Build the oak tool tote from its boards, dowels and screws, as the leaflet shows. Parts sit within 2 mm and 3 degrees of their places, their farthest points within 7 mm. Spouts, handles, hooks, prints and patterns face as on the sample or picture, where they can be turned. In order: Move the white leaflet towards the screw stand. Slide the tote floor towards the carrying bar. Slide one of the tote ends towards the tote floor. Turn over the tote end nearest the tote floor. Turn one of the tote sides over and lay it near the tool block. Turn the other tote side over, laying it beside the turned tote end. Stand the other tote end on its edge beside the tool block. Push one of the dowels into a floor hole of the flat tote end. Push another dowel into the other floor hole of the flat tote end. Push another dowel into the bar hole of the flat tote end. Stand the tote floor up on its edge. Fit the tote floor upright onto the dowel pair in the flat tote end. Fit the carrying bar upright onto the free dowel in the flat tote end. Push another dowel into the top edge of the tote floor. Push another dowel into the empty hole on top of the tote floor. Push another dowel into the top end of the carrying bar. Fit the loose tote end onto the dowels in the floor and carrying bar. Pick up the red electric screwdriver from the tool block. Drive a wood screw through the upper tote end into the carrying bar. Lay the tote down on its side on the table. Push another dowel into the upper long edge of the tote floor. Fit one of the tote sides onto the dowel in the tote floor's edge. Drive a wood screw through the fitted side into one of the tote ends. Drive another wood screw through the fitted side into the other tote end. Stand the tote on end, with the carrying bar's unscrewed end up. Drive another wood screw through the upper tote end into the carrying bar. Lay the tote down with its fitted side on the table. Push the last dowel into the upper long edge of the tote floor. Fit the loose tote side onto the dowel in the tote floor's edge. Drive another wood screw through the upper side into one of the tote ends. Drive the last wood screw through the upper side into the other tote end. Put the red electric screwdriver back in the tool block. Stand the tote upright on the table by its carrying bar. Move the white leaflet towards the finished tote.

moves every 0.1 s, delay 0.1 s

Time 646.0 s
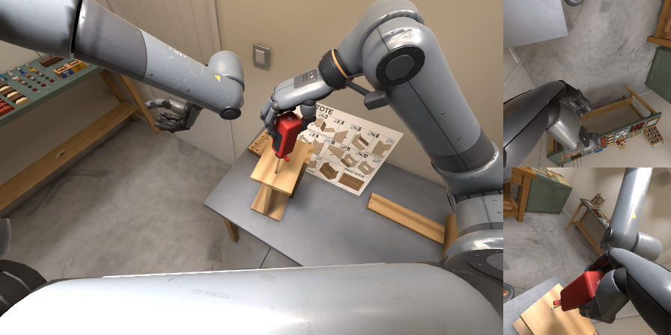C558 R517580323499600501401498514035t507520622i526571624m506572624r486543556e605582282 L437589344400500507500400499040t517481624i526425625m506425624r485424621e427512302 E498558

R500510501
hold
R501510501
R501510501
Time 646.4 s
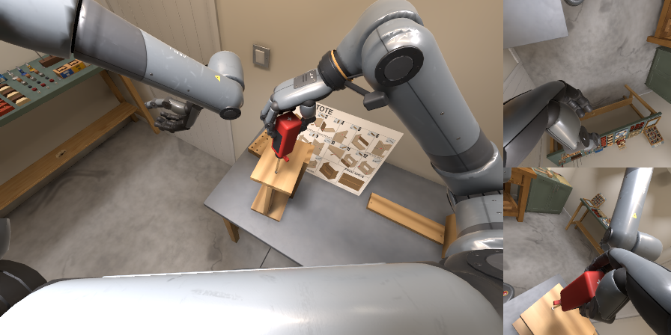C558 R517581323499600501401499514035t507520622i526571624m506572624r486543556e605582282 L437589344400500507500400499040t517481624i526425625m506425624r485424621e427512302 E498558

hold
R501510501
hold
hold
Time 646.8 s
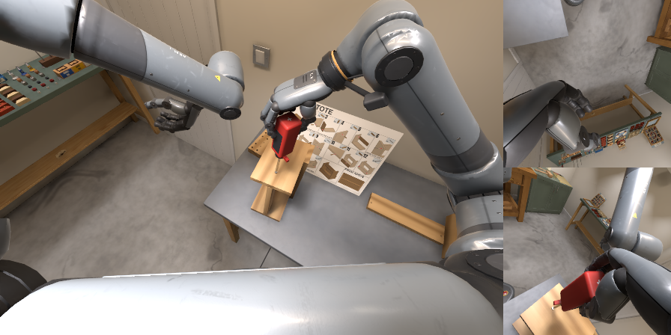C558 R517581323499600501401499514035t507520622i526571624m506572624r486543556e605582282 L437589344400500507500400499040t517481624i526425625m506425624r485424621e427512302 E498558

R500510501
hold
R501510501
hold
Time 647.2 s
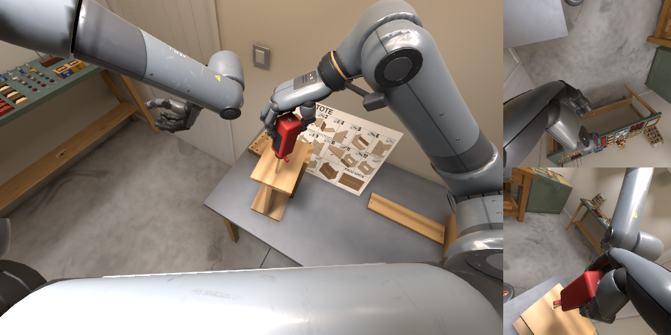C558 R517581323499600501401499514035t507520622i526571624m506572624r486543556e605582282 L437589344400500507500400499040t517481624i526425625m506425624r485424621e427512302 E498558

hold
R500510501
hold
R501511501
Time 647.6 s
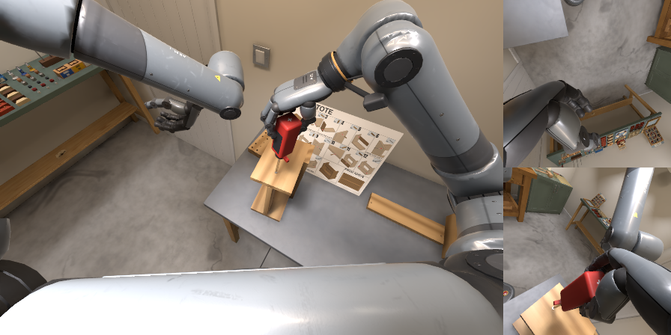C558 R517581323499600501401499514035t507520622i526571624m506572624r486543556e605583282 L437589344400500507500400499040t517481624i526425625m506425624r485424621e427512302 E498558

hold
hold
R500510502
hold
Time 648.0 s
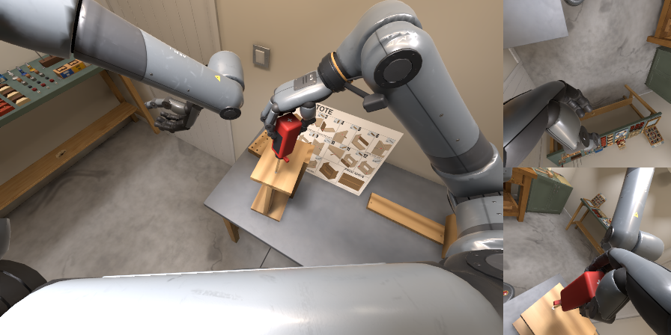C558 R517581323499600501401499514035t507520622i526571624m506572624r486543556e605583282 L437588344400500507500400499040t517481624i526425625m506425624r485424621e427512302 E498558

hold
R501510501
hold
hold
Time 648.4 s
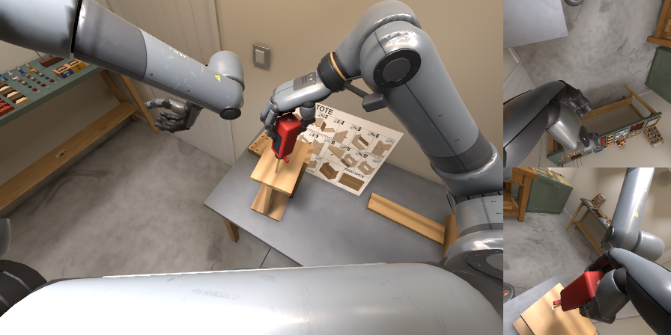C558 R517582323499600501401499514035t507520622i526571624m506572624r486543556e605583282 L437589344400500507500400499040t517481624i526425625m506425624r485424621e427512302 E498558

R500510501
hold
R500511502
hold
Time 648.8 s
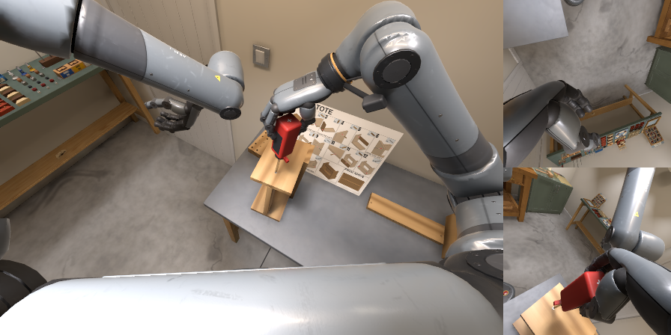C558 R517582323499600501401499513035t507520622i526571624m506571624r486543556e605583282 L437588344400500507500400499040t517481624i526425625m506425624r485424621e426512302 E498558

hold
hold
hold
R501510501
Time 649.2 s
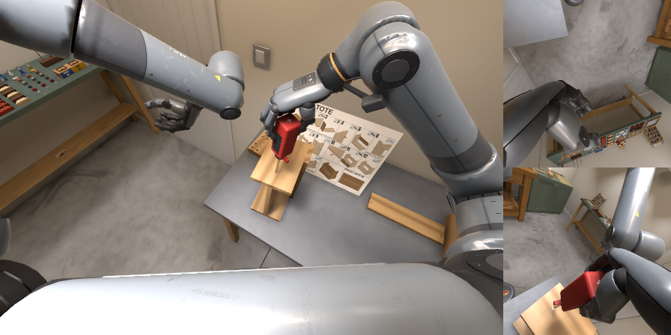C558 R517582323499600501401499513035t507520622i526571624m506571624r486543556e605583282 L437588344400500507500400499040t517481624i526425625m506425624r485424621e427512302 E498558

hold
hold
R500511502
hold
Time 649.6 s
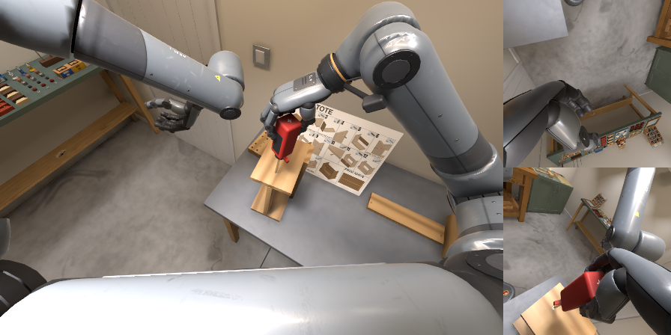C558 R517582323499600501401499513035t507520622i526571624m506571624r486543556e605583282 L437588344400500507500400499040t517481624i526425625m506425624r485424621e427512302 E498558

hold
R501510502
hold
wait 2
R501506501
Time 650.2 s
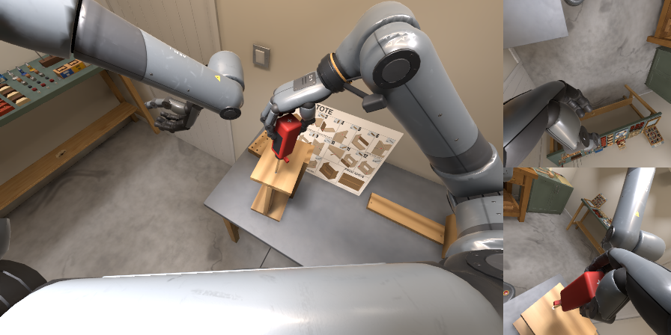C558 R517582323499600501401499513035t507519622i526571624m506571623r486543556e605583282 L437589344400500507500400499040t517481624i526425625m506425624r485424621e427512302 E498558

R501502501
R500499501
R500494500
R500488499
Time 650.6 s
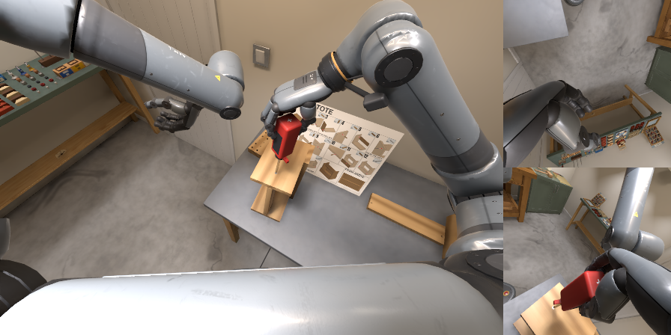C558 R517581322499600500401499514035t509520622i526572624m506572624r486543557e605582281 L437589343400500507500400499040t517481624i526425625m506425624r485424621e426512301 E498558

R500484499
R500489499500501500500
R500495499
hold
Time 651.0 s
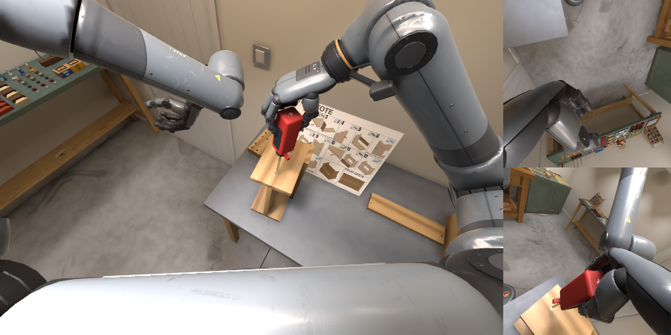C558 R517577322499600500401499515035t510520622i526572624m506572624r486543557e604580283 L437588344400500507500400499040t517481624i526425625m506425624r485424621e426512302 E498558

Rt509542484i498476493
hold
hold
R499485499500499500500
